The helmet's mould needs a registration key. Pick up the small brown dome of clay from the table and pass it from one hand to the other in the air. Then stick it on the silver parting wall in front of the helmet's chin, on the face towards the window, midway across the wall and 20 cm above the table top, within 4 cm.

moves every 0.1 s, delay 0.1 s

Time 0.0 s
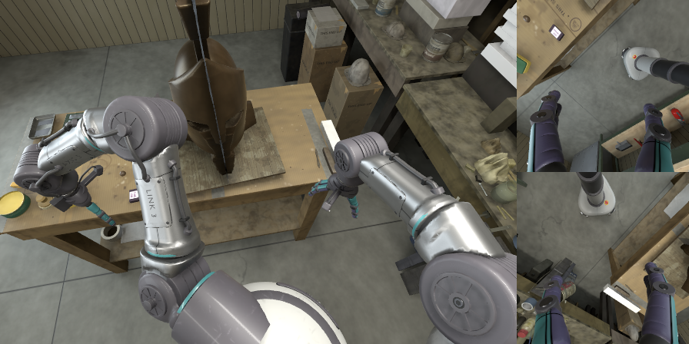C558 R538628311500600500418500557083t500450596i508549597m492549597e552571259 L409636310500600500582500443083t500550596i508451597m492451597e460571312

hold
R500501500 L500501500
R500503500e500504500 L500503500e500504500
R500507500e500507500 L500507500e500507500
R500510499e500511499 L500510500e500511500
R500514499e500514499 L500513499e500514500
R500517500e500518500 L500517499e501518500
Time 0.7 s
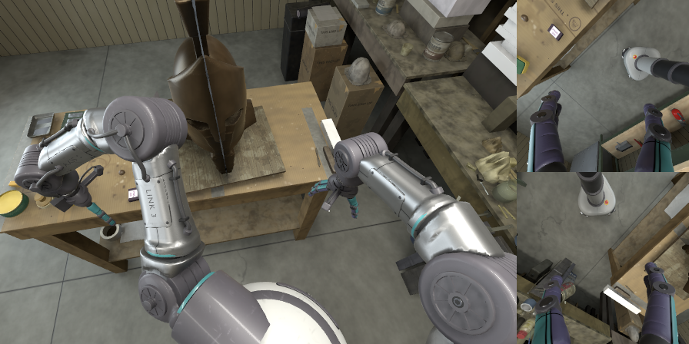C558 R538628311500600500418500557083t500450596i508549597m492549597e552572259 L409636310500600500582500443083t500550596i508451597m492451597e460572312

R500520500e500520500 L500520500e500520500
R500523500e500521500 L500523500e499521500
R500526500e500522501 L500526500e498521501
R500523500e501521501 L500523500e499521500
R500521499e500520500 L500521499e500521500
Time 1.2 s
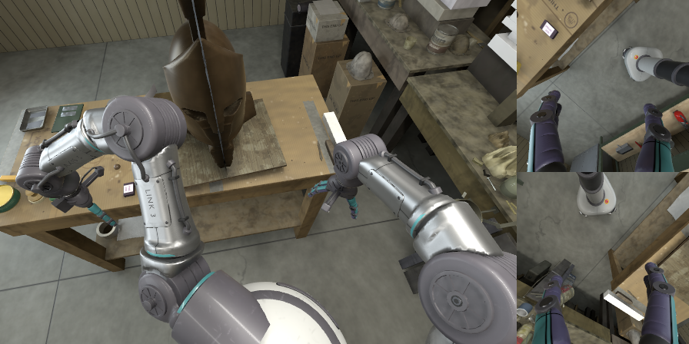C558 R538630311500600500418500557083t500450596i508549597m492549597e553573259 L409638310500600500582500443083t500550596i508451597m492451597e459572312

R500520499e500520499 L500520499e500521500
R500520500e500521500 L500520499e500521500
R500520500e500521500 L500520500e500520500
R500519500e500520500 L500519500e501520500
R500519499e500520500 L500520500e500520500
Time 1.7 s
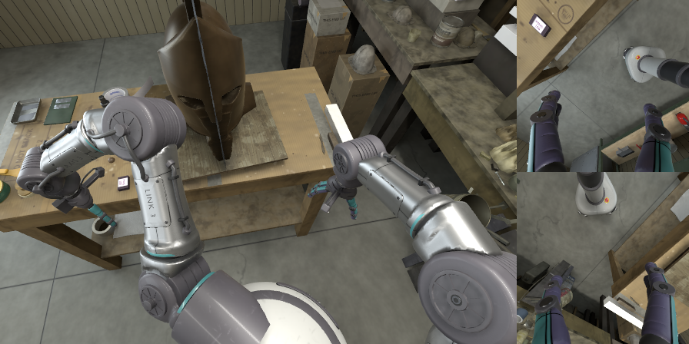C558 R538630311500600500418500557083t500450596i508549597m492549597e552573259 L409638310500600500582500443083t500550596i508451597m492451597e459572312

R500519499e500520500 L500520500e500520500
R500521500e500521500 L500521500e500520500
R500521500e500521500 L500520499e500521500
R500520500e500521500 L500519499e501521500
R500520500e500521500 L500521500e500521500
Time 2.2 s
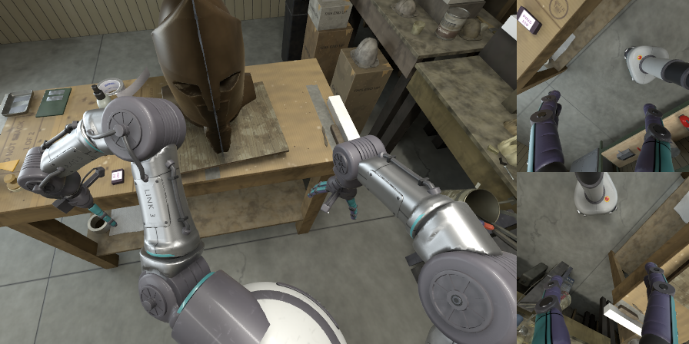C558 R538630311500600500418500557083t500450596i508549597m492549597e553573259 L409638310500600500582500443083t500550596i508451597m492451597e459573312

R500521500e500521500 L500521500e500521500
R500520500e500520500 L500520500e500520500
R500519499e500519500 L500519500e500520500
R500519499e500519499 L500519500e500520500
R500519500e500520500 L500519499e501520500
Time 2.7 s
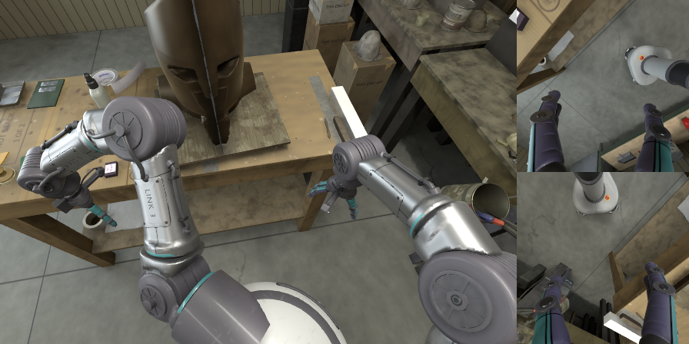C558 R538630311500600500418500557083t500450596i508549597m492549597e552573259 L409638310500600500582500443083t500550596i508451597m492451597e459573313

R501519500e500520500 L500519499e501520500
R500521500e500521500 L500521500e500520500
R500520500e500521500 L500521500e500520499
R500521500e500521500 L500521500e500521500
R500521499e500521500 L500521500e500521500
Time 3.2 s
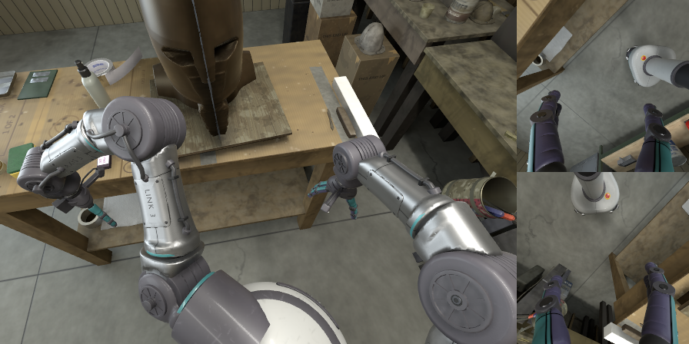C558 R538629311500600500418500557083t500450596i508549597m492549597e553573259 L409638310500600500582500443083t500550596i508451597m492451597e459572312

R500521499e500521500 L500521500e500521500
R500520500e500521500 L500520499e500521500
R500520500e500521500 L500520499e501521500
R500521500e500521500 L501521500e501521500
R500521500e500521500 L500521500e500521500
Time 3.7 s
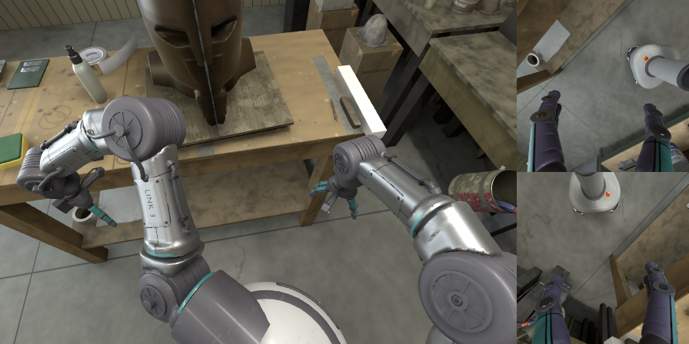C558 R538629311500600500418500557083t500450596i508549597m492549597e552573259 L409638310500600500582500443083t500550596i508451597m492451597e459572312

R500521500e500521500 L500520500e500521500
R500521500e500521500 L500520500e500521500
R500520499e500520500 L500520500e500520500
R500519499e500520500 L500519500e500520500
R500518500e500520499 L500519499e501520500
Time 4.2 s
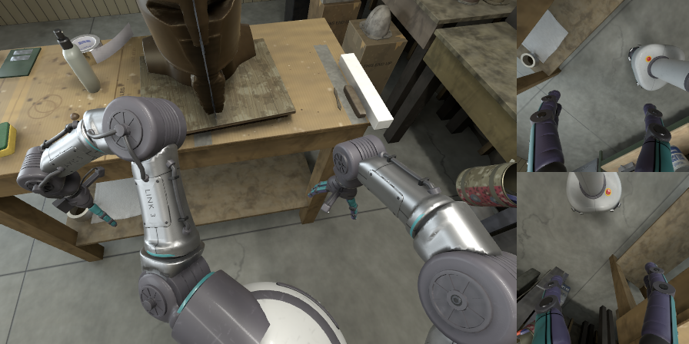C558 R538630311500600500418500557083t500450596i508549597m492549597e553573259 L409638310500600500582500443083t500550596i508451597m492451597e459572312

R500517500e500520499 L500517499e501520499
R500514500e500518499 L500514500e502518499
R500510500e500513499 L500510500e501513500
R500506500e500507500 L500506500e501508500
R500503500 L500503500
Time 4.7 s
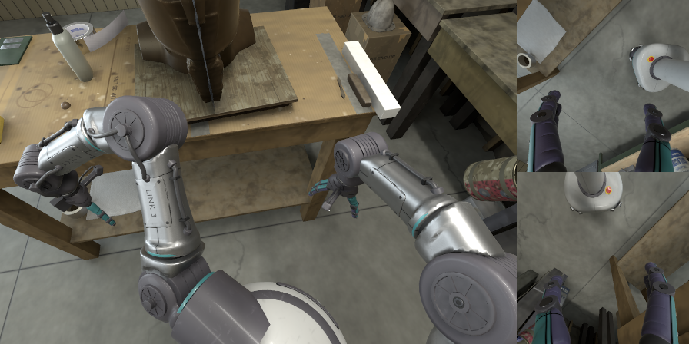C558 R538628311500600500418500557083t500450596i508549597m492549597e552571259 L409636310500600500582500443083t500550596i508451597m492451597e460571312

hold
hold
hold
L498497505503498501500t500497500i500503500m500503500
L495492510507495501500t500494500i500506500m500506500
L492488515510492502500t500491500i500509500m500509500
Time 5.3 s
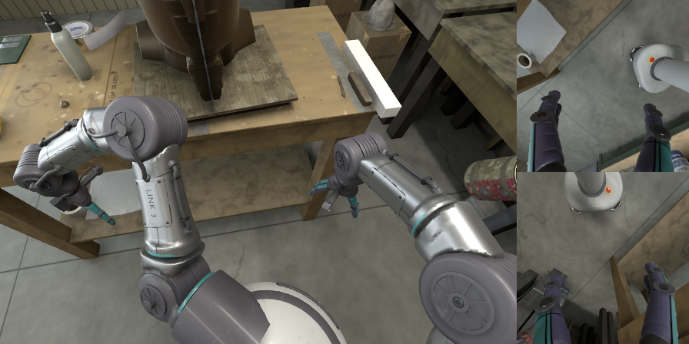C558 R538628311500600500418500557083t500450596i508549597m492549597e552571259 L408636311499600502583501444083t500549596i508451597m492451597e460571312

L491486518512490502500t500490500i500510500m500510500
L491485520513489502500t500490500i500511500m500511500
L490485520514489503500t500492500i500511500m500511500
L490485521514490503500t500494500i500511500m500511500
L490485521513490503500t500495500i500509500m500509500
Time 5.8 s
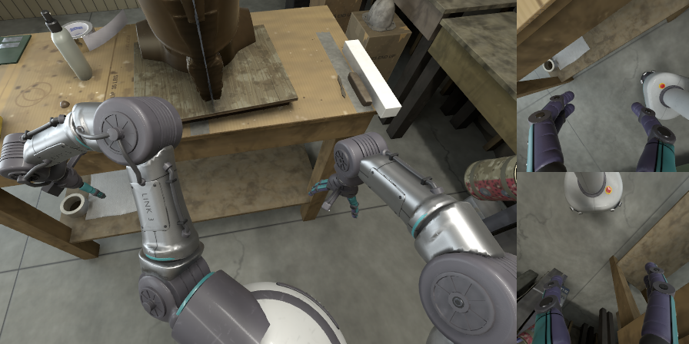C558 R538628311500600500418500557083t500450596i508549597m492549597e552571259 L403627322492596526592517464055t500535596i508468597m492468597e459568309

L490485520513489503500t500494500i500504500m500504500
L491485520514489503500t500493500i500503500m500503500e501499499
L491485521514490502500t500500499i500504500m500504500e501500500
L490485521514490502500t500489498i500513497m500513497
L489487521513489503500t500501500i500501500m500501500
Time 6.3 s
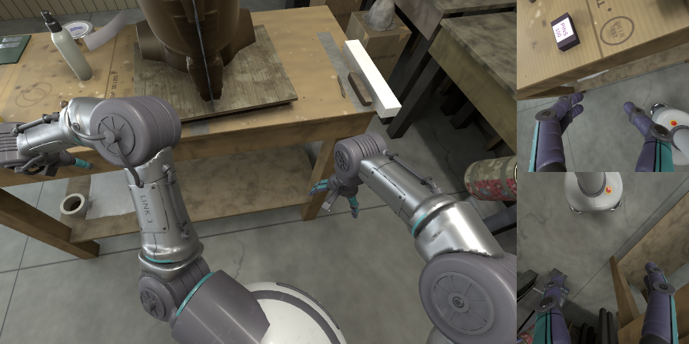C558 R538628311500600500418500557083t500450596i508549597m492549597e552571259 L398619334481587546595527488041t500528596i508476597m492476597e459567308

L489488522513489503500t500499500
L488491524514489503500t500500501i500495501m500495501
L487494525514490503500t500499500i500497500m500497500
L486497526514490503500
L485500527513489503500e493510509
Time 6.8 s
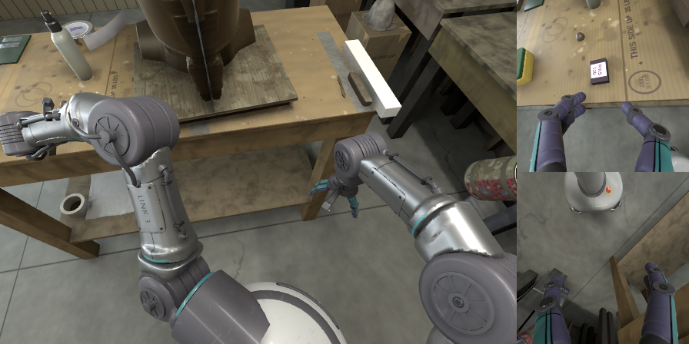C558 R538628311500600500418500557083t500450596i508549597m492549597e552571259 L391614347466572561594532515037t500525596i508476597m492476597e457568309

L484502529513489503500e492513511
L483504530514490503500e489514511
L482506531514490503500e487517512
L480508533514490503500e485522513
L479509535514490503500
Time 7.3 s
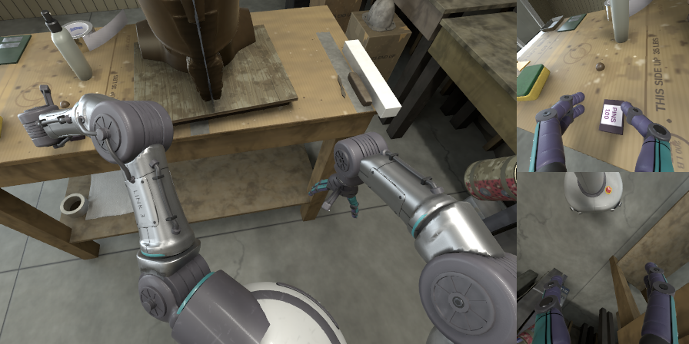C558 R538628311500600500418500557083t500450596i508549597m492549597e552571259 L381616364450553569587530540038t500525596i508476597m492476597e451577315

L479510534513490503500
L482510527508494502500
L486508519504497501500
R500500499 L491504510
hold
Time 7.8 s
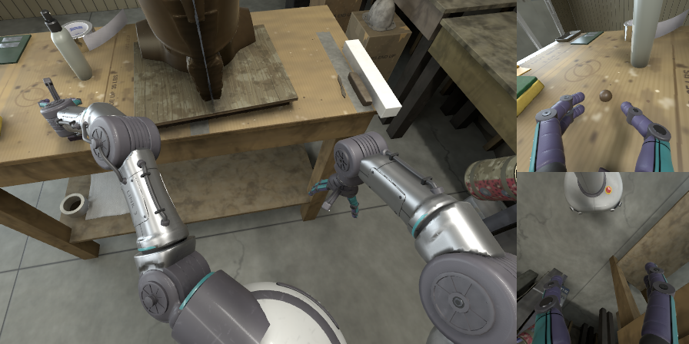C558 R538628311500600500418500557083t500450596i508549597m492549597e553571259 L372620378440540569580525555038t500525596i508476597m492476597e442589318

hold
hold
hold
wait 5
L498503504t500499500i500501500m500501500
L495507508501500500500t500498500i500502500m500502500
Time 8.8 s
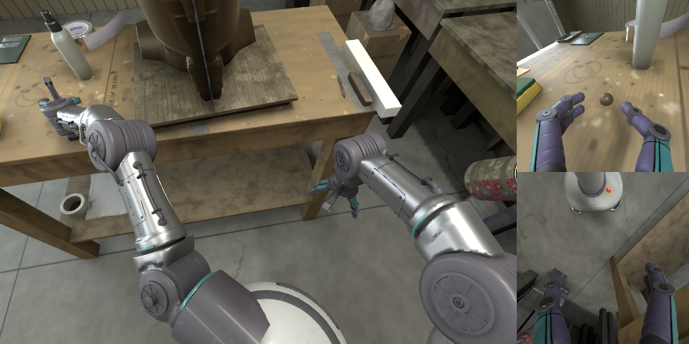C558 R538628311500600500418500557083t500450596i508549597m492549597e552571259 L371621379440540569580525555038t500525596i508476597m492476597e441589318

L492510511t500497500
L491512513501501501500t500493498i500505499m500505499
L491511512t500498500i500503500m500503500
L492509509501500501500t500497500i500503500m500503500
L494507506t500501501i500500501m500500501
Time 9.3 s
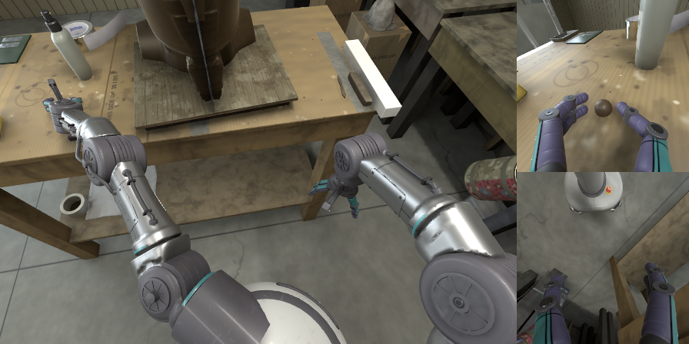C558 R538628311500600500418500557083t500450596i508549597m492549597e552571259 L367627385440538570580525555029t500520596i508480596m492480596e433601318

L496506504501500500500t500497500i500502500m500502500
L499504502t500492498i500506499m500506499
L500502501t500497500i500503500m500503500
Li500501500m500501500
L500501500t500497500i500503500m500503500
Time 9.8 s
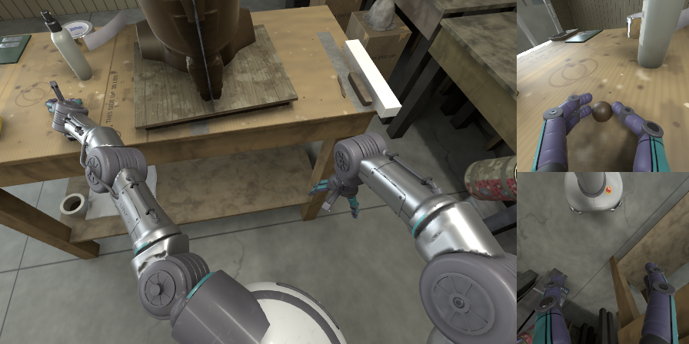C558 R538628311500600500418500557083t500450596i508549597m492549597e552571259 L366629386440537571580525555021t500516595i508483597m492483597e431606318

Lt500500501i500501500m500501500
Lt500497500i500504500m500504500
Lt500496500i500504500m500504500
Li500504500m500505500
Li500504500m500499500
Lt500501500i500504500m500499500
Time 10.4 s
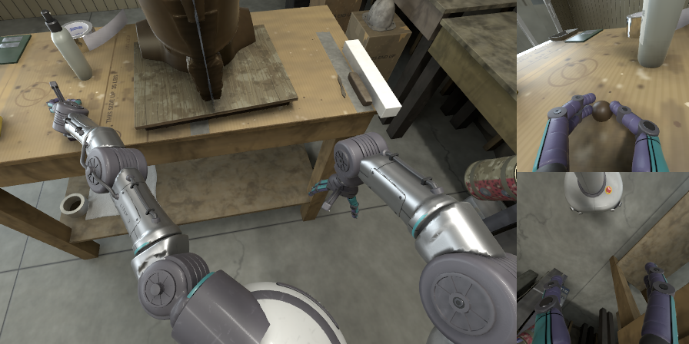C558 R538628311500600500418500557083t500450596i508549597m492549597e552571259 L366629386440537571580525555015t500513596i508488596m492485597e431607318

Li500504500
Li500504500
Li500504500
Li500505500
Li500505500
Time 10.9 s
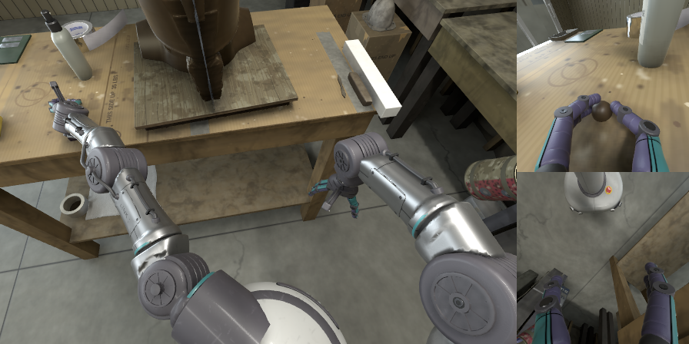C558 R538628311500600500418500557083t500450596i508549597m492549597e552571259 L366629386440537571580525555014t500514596i508493597m492484597e431607318

Li500503500m500501500
Lt500495499i500502499m500505499
hold
hold
Lt500496499i500501499m500505499
hold
hold
Li500501500
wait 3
Lt500495498i500501499m500506498
hold
L500499499
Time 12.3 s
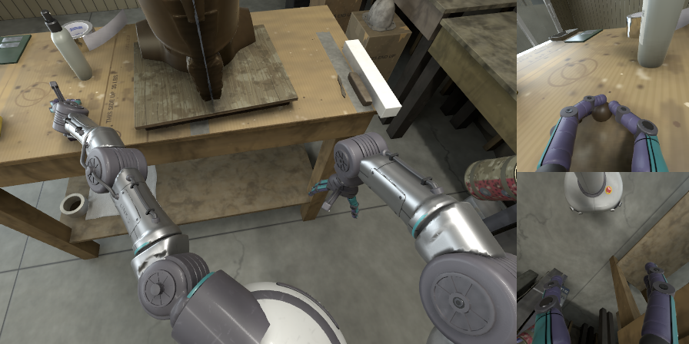C558 R538628311500600500418500557083t500450596i508549597m492549597e552571259 L366629386440537571580525555008t500511596i508499595m492485597e431607318

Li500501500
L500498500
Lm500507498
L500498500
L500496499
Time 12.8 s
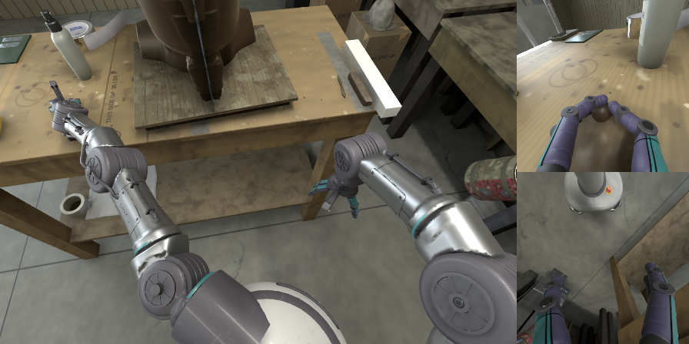C558 R538628311500600500418500557083t500450596i508549597m492549597e552571259 L366628386440537571580525555007t500511596i508500595m492485597e431606317

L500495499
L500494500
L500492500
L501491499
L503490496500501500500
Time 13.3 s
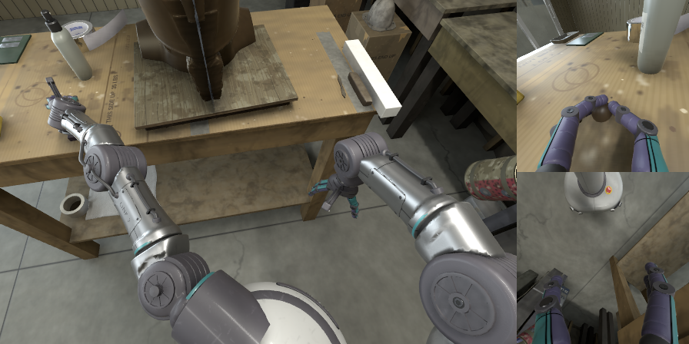C558 R538628311500600500418500557083t500450596i508549597m492549597e552571259 L366625386440537571580525555003t500509595i508500595m492489596e432604318

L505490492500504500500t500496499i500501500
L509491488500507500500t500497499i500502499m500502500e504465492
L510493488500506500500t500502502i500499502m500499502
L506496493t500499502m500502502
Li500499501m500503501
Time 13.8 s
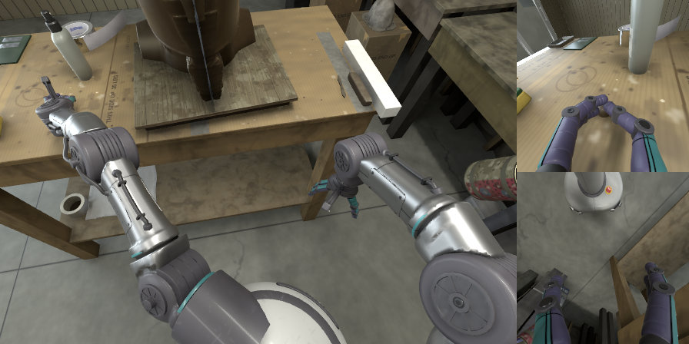C558 R538628311500600500418500557083t500450596i508549597m492549597e552571259 L369621382446537575584524549000t500507595i508499596m492492596e434591315

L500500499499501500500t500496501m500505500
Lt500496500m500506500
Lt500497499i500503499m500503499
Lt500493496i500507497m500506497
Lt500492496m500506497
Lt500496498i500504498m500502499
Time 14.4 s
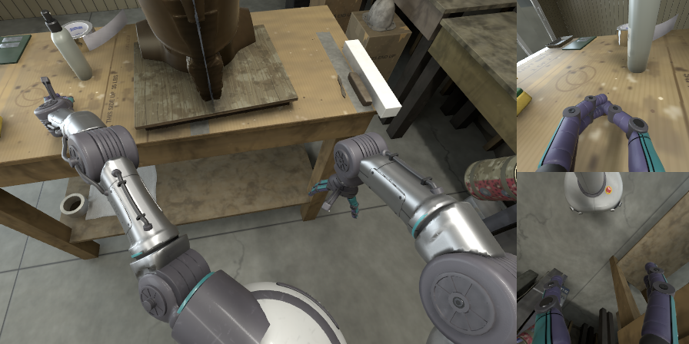C558 R538628311500600500418500557083t500450596i508549597m492549597e552571259 L369621381446538575584525548000t500503596i508499597m492498596e434590315

Lt500497499i500502499
hold
Li500503499
Lt500499499i500501499m500499500
Lt500508501i500492501m500491501
Lt500518501i500482501m500483501
Lt500520500i500481500m500481500
Li500484500m500486500
Li500491499
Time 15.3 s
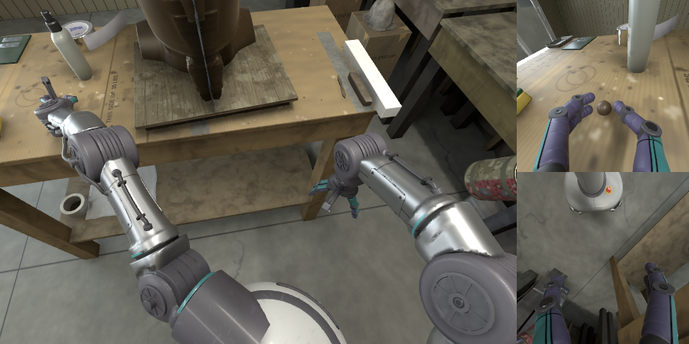C558 R538628311500600500418500557083t500450596i508549597m492549597e552571259 L369621381446538575584525548029t500521596i508482597m492480597e434590315

Lt500503500
hold
Li500499500
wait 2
L499503502500499500500t500499500
L497506505500497501500t500498500i500501500m500501500
L495509507499496502500t500496500i500503500m500503500
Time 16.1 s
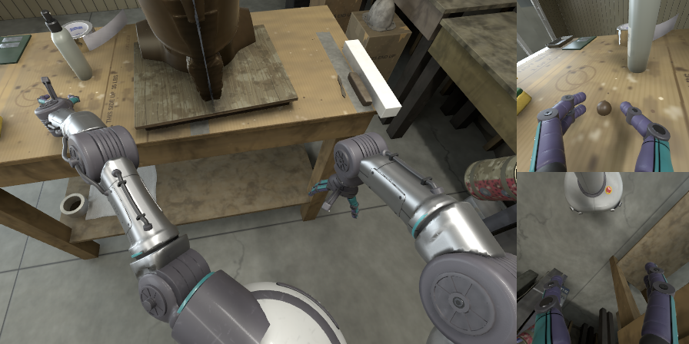C558 R538628311500600500418500557083t500450596i508549597m492549597e552571259 L369622382446538575584525548036t500524596i508477597m492477597e434591315

L494511508499495502500t500492498i500507499m500507499
L494511507500496501500t500499500i500501500m500501500
L495509506500498501500t500500501i500501500m500501500
L496507504500499500500t500502501m500499500
L498505503t500499500i500502500m500502500
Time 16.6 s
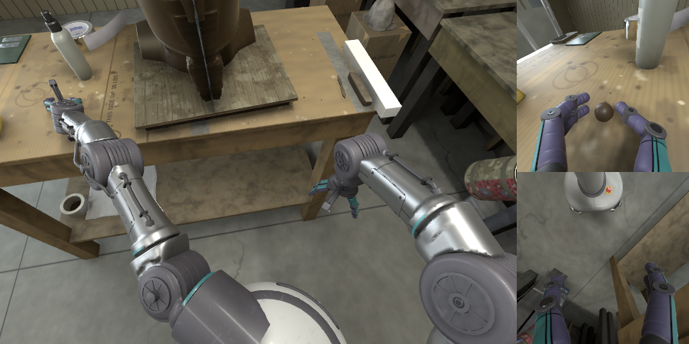C558 R538628311500600500418500557083t500450596i508549597m492549597e552571259 L366627386440537571580528553029t500520596i508480597m492481597e432604317

L499503501t500496499
L500501500500500500500t500492498i500506499m500506499
L500501500t500497500i500502500m500502500
L500501500t500499500
Lt500496499i500504499m500504499
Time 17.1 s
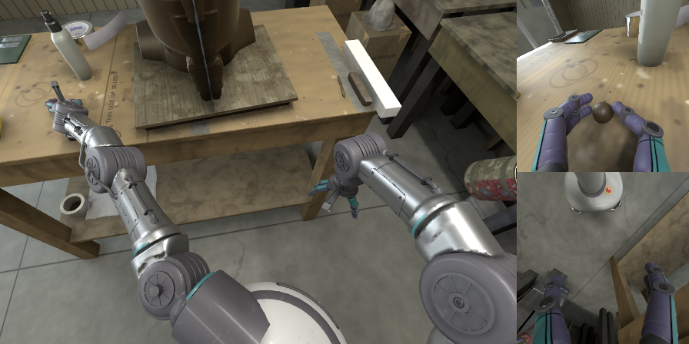C558 R538628311500600500418500557083t500450596i508549597m492549597e552571259 L366629386440537570580528554020t500515595i508484596m492484596e431606317

Lt500499500i500502500m500502500
Lt500500501i500500501m500500501
Lt500497500i500502500m500503500
Lt500496499i500503499m500504499
Lt500496499i500504499
Lt500496499m500504499
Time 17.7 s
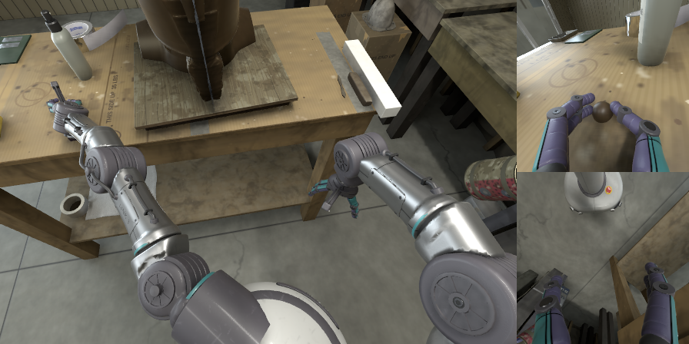C558 R538628311500600500418500557083t500450596i508549597m492549597e552571259 L366629386440537570580527554014t500513595i508488596m492486597e431606317

Li500502500
Lm500505499
Lt500496499
Li500502500m500506499
Lt500495498
Lm500507498
L500499500t500494498i500501499
Lt500495499
L500498500
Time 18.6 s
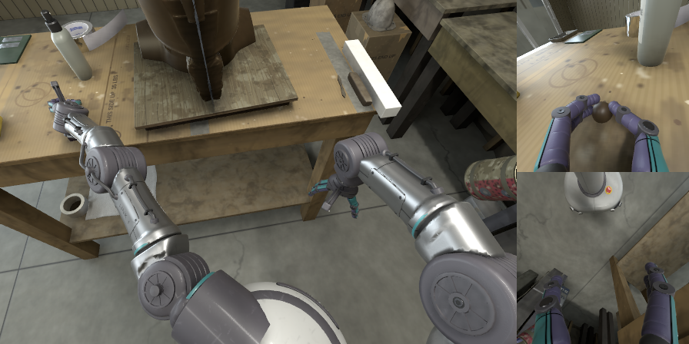C558 R538628311500600500418500557083t500450596i508549597m492549597e552571259 L366629386440537570580527554011t500511595i508492595m492486597e431606317

hold
L500498499
L500497499
L500496500t500496499i500499501m500506499
L500496500t500497499m500505499
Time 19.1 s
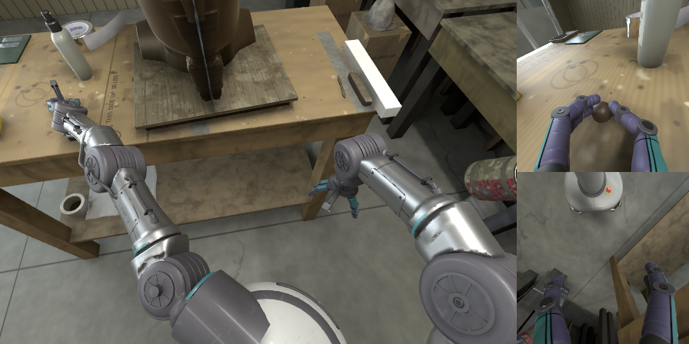C558 R538628311500600500418500557083t500450596i508549597m492549597e552571259 L366628386440537570580527554011t500511596i508492595m492486597e431605317

L500495500
L500494500
L500495500t500498499i500499500
Lt500499499m500504498
Li500498501m500504499
